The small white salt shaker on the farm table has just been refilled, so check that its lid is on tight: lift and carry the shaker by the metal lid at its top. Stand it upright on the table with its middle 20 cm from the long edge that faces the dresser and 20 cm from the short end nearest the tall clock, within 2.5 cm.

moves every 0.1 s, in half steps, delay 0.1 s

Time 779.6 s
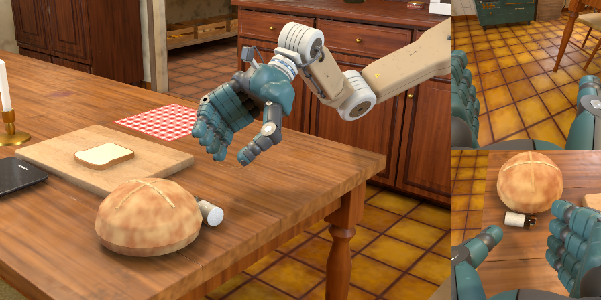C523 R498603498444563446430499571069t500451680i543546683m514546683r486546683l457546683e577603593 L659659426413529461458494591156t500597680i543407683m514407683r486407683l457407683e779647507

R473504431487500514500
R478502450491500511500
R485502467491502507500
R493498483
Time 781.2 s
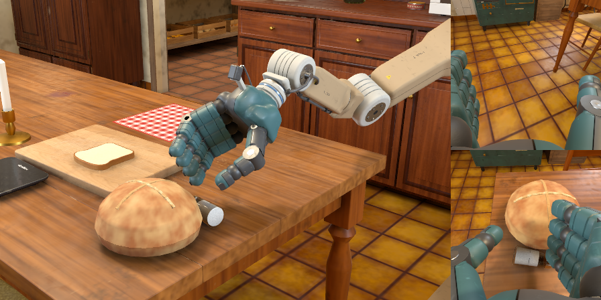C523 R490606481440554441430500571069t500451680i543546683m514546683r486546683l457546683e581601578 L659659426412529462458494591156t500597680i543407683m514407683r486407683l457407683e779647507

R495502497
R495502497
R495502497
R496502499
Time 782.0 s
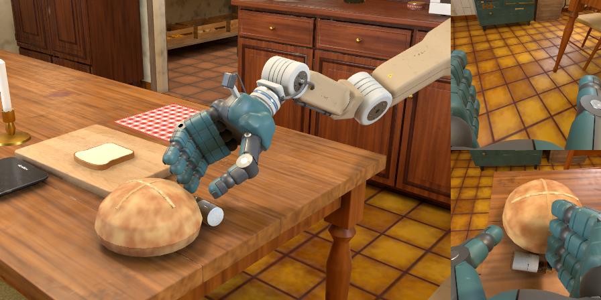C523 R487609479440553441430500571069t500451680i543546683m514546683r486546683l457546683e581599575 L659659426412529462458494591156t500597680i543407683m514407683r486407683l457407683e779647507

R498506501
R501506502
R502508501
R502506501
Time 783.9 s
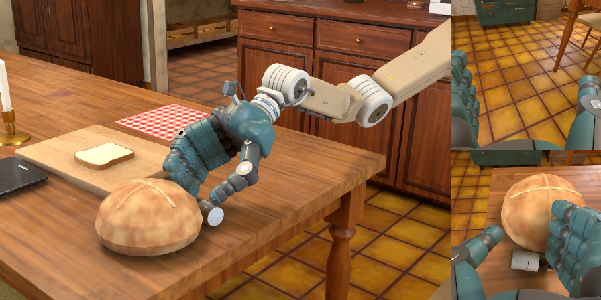C523 R487612479439553441430500571070t500451680i543547684m514547684r486547684l457547684e582601576 L659659426412529462458494591156t500597680i543407683m514407683r486407683l457407683e779647507

R502502501l500499500
R502504501
R502504501
R501506502
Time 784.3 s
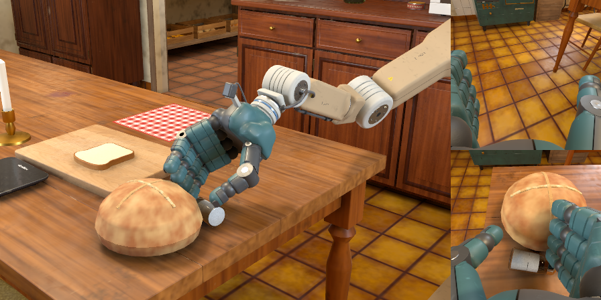C523 R487613479439553441430499571070t500451680i543547684m514547684r486547684l457547684e582602576 L660659426412529462458494591156t500597680i543407683m514407683r486407683l457407683e779647507

R502496501500500500500
hold
hold
hold
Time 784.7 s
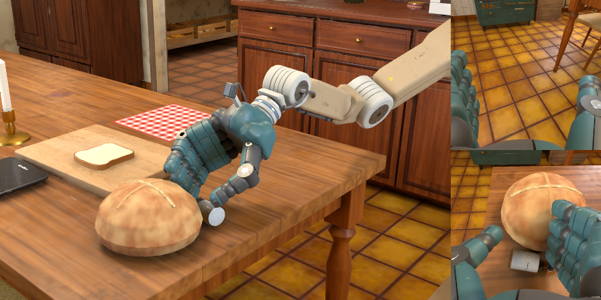C523 R487613479439553441430499571070t500451680i543547684m514547684r486547684l457547684e582602576 L659659426412529462458494591156t500597680i543407683m514407683r486407683l457407683e779647507

hold
hold
R508496508
R517496516
R532498526r500499500l500499499
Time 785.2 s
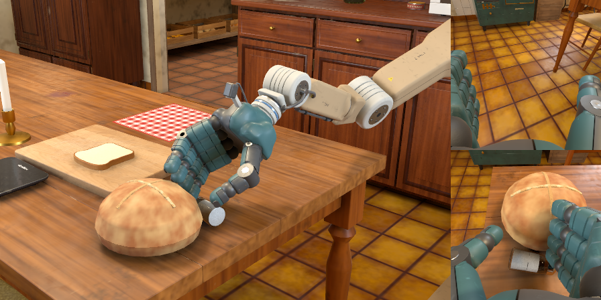C523 R488613479439553441430499571070t500451680i543547684m514547684r486547684l457547684e582603577 L659659426412529462458494591156t500597680i543407683m514407683r486407683l457407683e779647507

R548500539
R566502552r500499500
R577502562501500496500r500501500
R567490556507502488500r500501500
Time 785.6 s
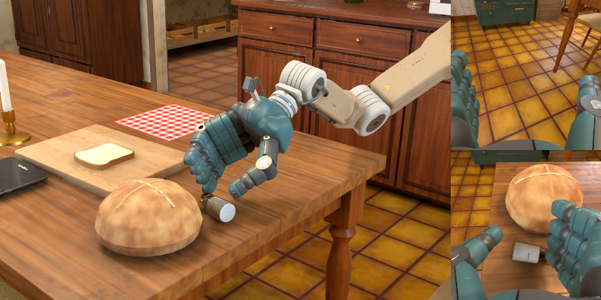C523 R498612487438552441430498571069t500451680i543546683m514546683r486546683l457546683e584612586 L660659426412529462458494591156t500597680i543407683m514407683r486407683l457407683e779647507

R550458538512504482500
R533440522515506479500l500500501
R520440513517506479500l500500501
R508450508516504483500l500500501
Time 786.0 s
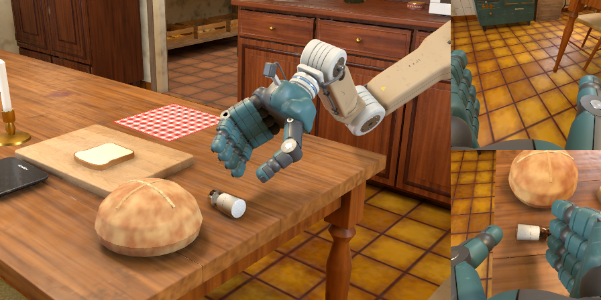C523 R509607496443563447432500574070t500451680i543546683m514546683r486546683l457546683e582611590 L659659426412529462458494591156t500597680i543407683m514407683r486407683l457407683e779647507

R503464503511504489500l500499500
R501480502504502493500l500499500
hold
R501494504500500500500
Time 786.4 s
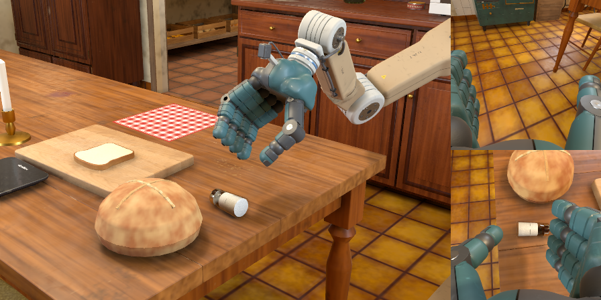C523 R510600497448572454434501576070t500451680i543547683m514547683r486547683l457547683e579602584 L659659426412529462458494591156t500597680i543407683m514407683r486407683l457407683e779647507

hold
R501496502500502500500t500503500i500497500m500497500r500497500l500497500
R497500503496510493500t500505500i500495500m500495500r500495500l500495500
R491504505492520486500
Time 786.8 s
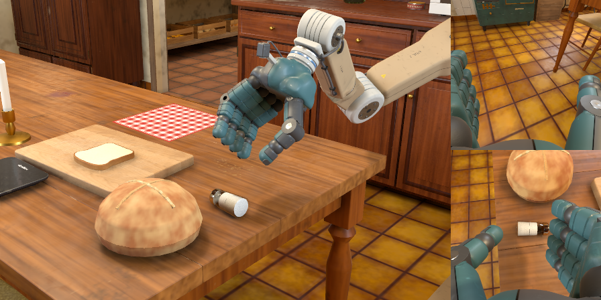C523 R510600497448573455436502576069t500451680i543546683m514546683r486546683l457546683e579601584 L659659426412529462458494591156t500597680i543407683m514407683r486407683l457407683e779647507

R486506508490528478500t500506500i500498500m500498500r500498500l500498500
R482508511488534472500t500502500i500498500m500498500r500498500l500498500
R480510512488538470500t500506499i500497500m500497500r500497500l500497500
R482512511488540470500t500499500i500499500m500499500r500499500l500499500
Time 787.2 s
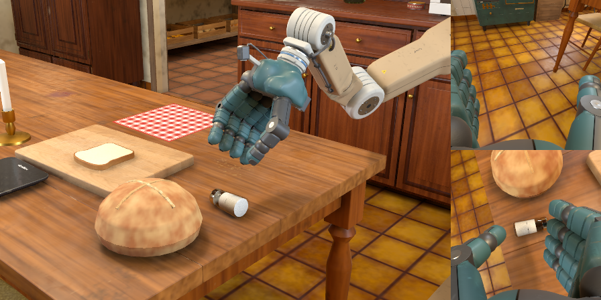C523 R506603499452578460456518588061t500456680i543542684m514542684r486542684l457542684e578598581 L659659426412529462458494591156t500597680i543407683m514407683r486407683l457407683e779647507

R482512511486540471500t500499500
R482512511486540471500t500498500
R482514511486538471500t500499500
R484514511486538471500
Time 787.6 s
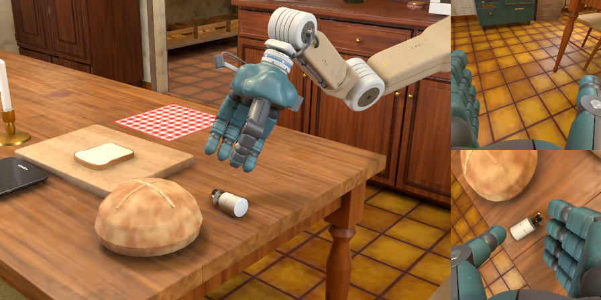C523 R502606500460584465490534593060t500456680i543541684m514541684r486541684l457541684e577592578 L659659426412529462458494591156t500597680i543407683m514407683r486407683l457407683e779647507

R485516513488540470500
R484514511488538470500
R486514510486536473500
R488514510487534475500
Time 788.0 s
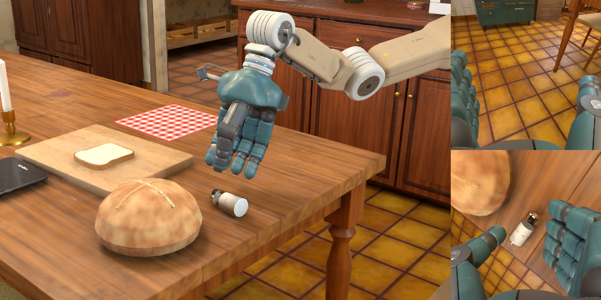C523 R498611502470589467525541588060t500456680i543541684m514541684r486541684l457541684e576584576 L659659426412529462458494591156t500597680i543407683m514407683r486407683l457407683e779647507

R490512509490528480500
R493506506494520485500
R499502504498512492500
hold
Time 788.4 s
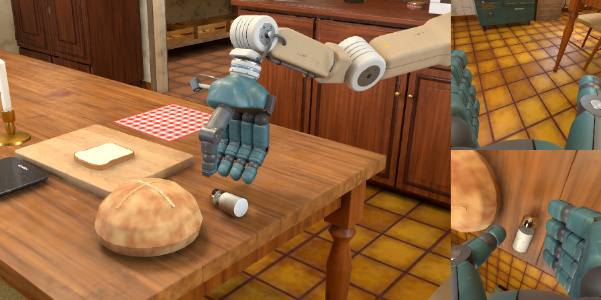C523 R496614503477591466547541578060t500456680i543541684m514541684r486541684l457541684e575578574 L659659426412529462458494591156t500597680i543407683m514407683r486407683l457407683e779647507

R505496503
hold
hold
hold
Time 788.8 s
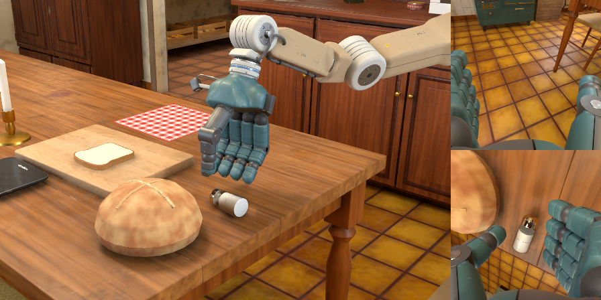C523 R496614503476591466548541578060t500456680i543541684m514541684r486541684l457541684e575577574 L659659426412529462458494591156t500597680i543407683m514407683r486407683l457407683e779647507

hold
R505498505
hold
hold
hold
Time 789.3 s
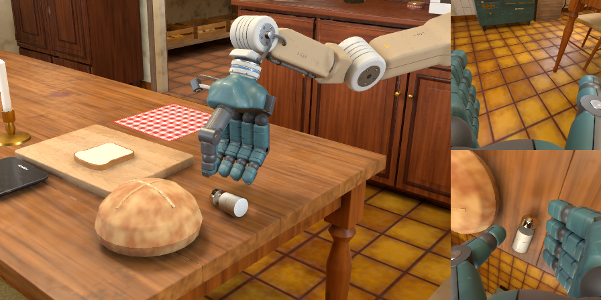C523 R496614504476591466547541578060t500456680i543541684m514541684r486541684l457541684e575578574 L659659426412529462458494591156t500597680i543407683m514407683r486407683l457407683e779647507

R501502498498500499500t500505500i500495500m500495500r500495500l500495500
R498510492t500506500i500497500m500497500r500497500l500497500
R497520490t500502500i500498500m500498500r500498500l500498500
R500524494t500503500i500498500m500498500r500498500l500498500
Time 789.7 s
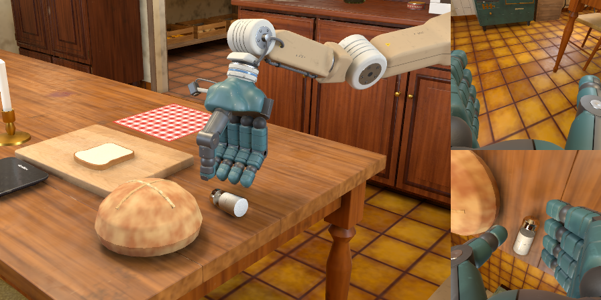C523 R495616502477591465548542577054t500459680i543539684m514539684r486539684l457539684e575577573 L659659426412529462458494591156t500597680i543407683m514407683r486407683l457407683e779647507

R501524498t500511498i500494499m500494499r500494499l500494499
R502518501t500503500i500499500m500499500r500499500l500499500
R505512503t500509498i500496499m500496499r500496499l500496499
R507506504t500497500i500501500m500501500r500501500l500501500
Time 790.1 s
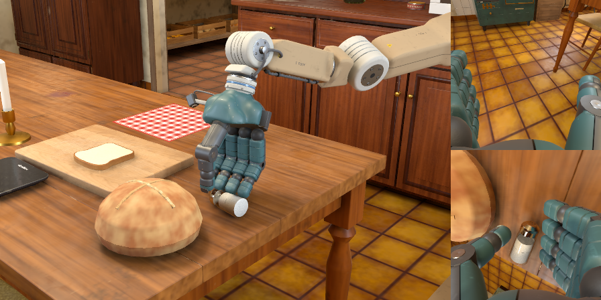C523 R494622501477591465548541578046t500464680i543536683m514536683r486536683l457536683e576577571 L659659426412529462458494591156t500597680i543407683m514407683r486407683l457407683e779647507

hold
R505498503t500495501
hold
hold
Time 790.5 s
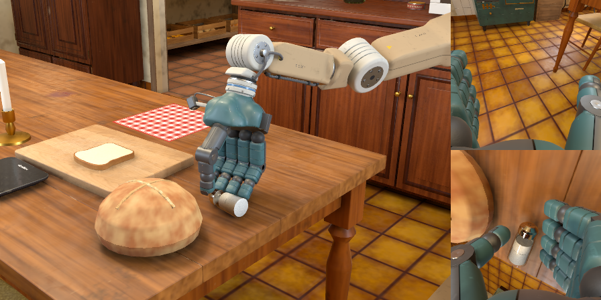C523 R494623501477591465548542577048t500462680i543536683m514536683r486536683l457536683e576578572 L659659426412529462458494591156t500597680i543407683m514407683r486407683l457407683e779647507

R505502505t500502500i500498500m500498500r500498500l500498500
R506506507500502500500t500508500i500492500m500492500r500492500l500492500
R506510507t500511500i500489500m500489500r500489500l500489500
R505508505t500511500i500489500m500489500r500489500l500489500
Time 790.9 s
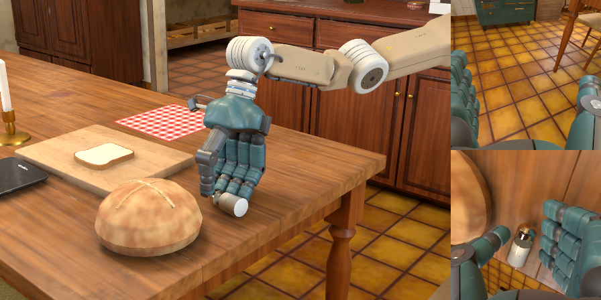C523 R494624502477591466548541577042t500464680i543532683m514532683r486532683l457532683e576579572 L659659426412529462458494591156t500597680i543407683m514407683r486407683l457407683e779647507

Rt500511500i500489500m500489500r500489500l500489500
Ri500495501m500495501r500495501l500495501
Rt500504499i500499500m500499500r500499500l500499500
Ri500501500m500501500r500502500l500501500
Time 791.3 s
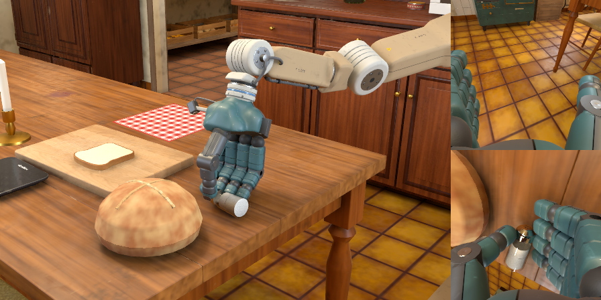C523 R494625502477591466548541577024t500472681i543522684m514522684r486522684l457522684e576580572 L659659426412529462458494591156t500597680i543407683m514407683r486407683l457407683e779647507

Ri500501499m500501499r500501499l500501499
Rt500505498i500497499m500497499r500497499l500497499
Rt500505499
hold
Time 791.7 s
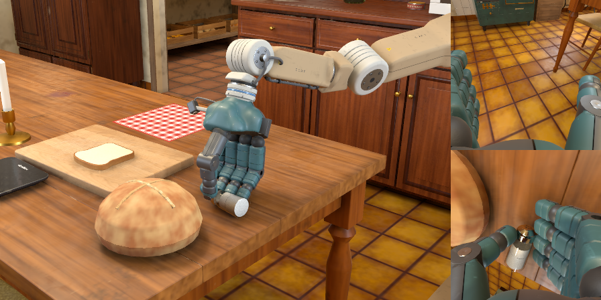C523 R494625502477591466548541577024t500473680i543523683m514523683r486523683l457523683e576580572 L659659426412529462458494591156t500597680i543407683m514407683r486407683l457407683e779647507

R505498505
R510498512
R515498523
R520498534
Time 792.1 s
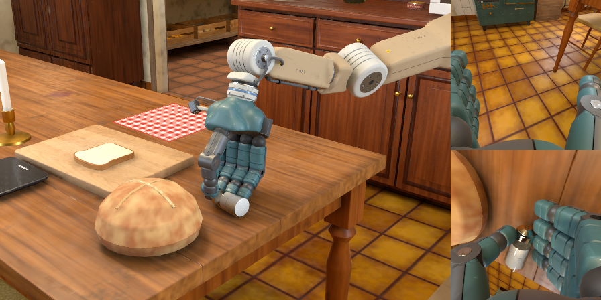C523 R495625503477591466548542577024t500472680i543522683m514522683r486522683l457522683e576581573 L659659426412529462458494591156t500597680i543407683m514407683r486407683l457407683e779647507

R522498544
R527498553
R531498558499498498500
R531498560499486498500
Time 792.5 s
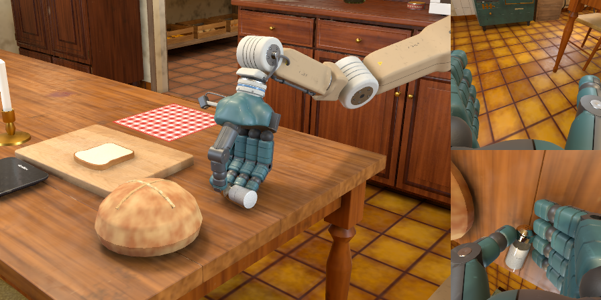C523 R500625512476591465548542577024t500472680i543522683m514522683r486522683l457522683e575592584 L659659426412529462458494591156t500597680i543407683m514407683r486407683l457407683e779647507

R527498561500474500500
R525498561500466500500
R527498561501464498500
R527498561501464498500
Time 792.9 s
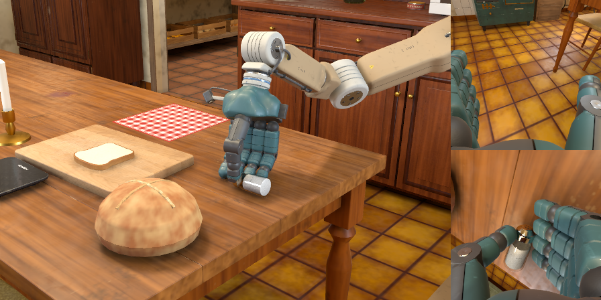C523 R505625524483591461532542585024t500472680i543522683m514522683r486522683l457522683e573597600 L659659426412529462458494591156t500597680i543407683m514407683r486407683l457407683e779647507

R527498559499464498500
R527498559499464498500
R527498559502464499500
R527498559502466499500
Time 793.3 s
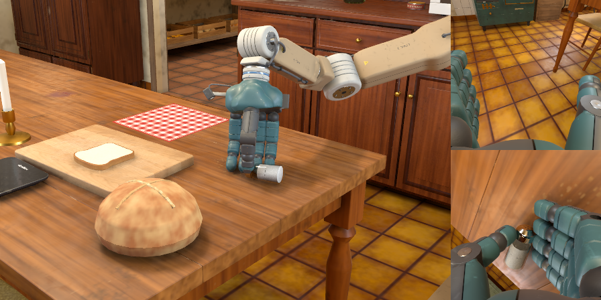C523 R511625536494591458510542590024t500472680i543522683m514522683r486522683l457522683e572596614 L659659426412529462458494591156t500597680i543407683m514407683r486407683l457407683e779647507

R527498559502466499500
R526496557500466500500
R525496553500466500500
R523498546502470499500
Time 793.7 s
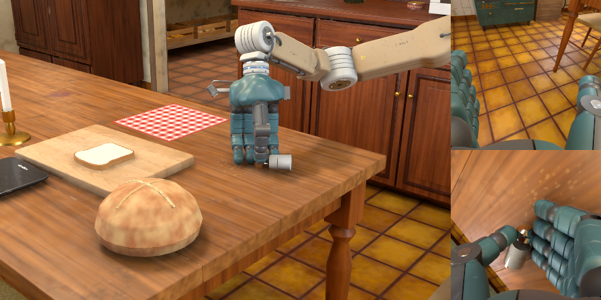C523 R516625548504591458487542590024t500472680i543522683m514522683r486522683l457522683e572594625 L659659426412529462458494591156t500597680i543407683m514407683r486407683l457407683e779647507

R521498538501476498500
R514498527499484498500
R509498518500490500500
R507496510
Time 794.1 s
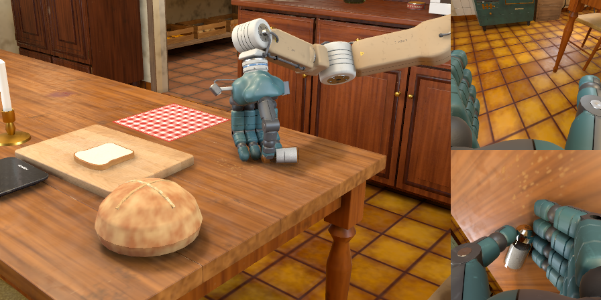C523 R519625555511591459473542587024t500472680i543522683m514522683r486522683l457522683e573591631 L659659426412529462458494591156t500597680i543407683m514407683r486407683l457407683e779647507

R505496505502498499500
hold
hold
Rt500504499i500499500m500499500r500499500l500499500
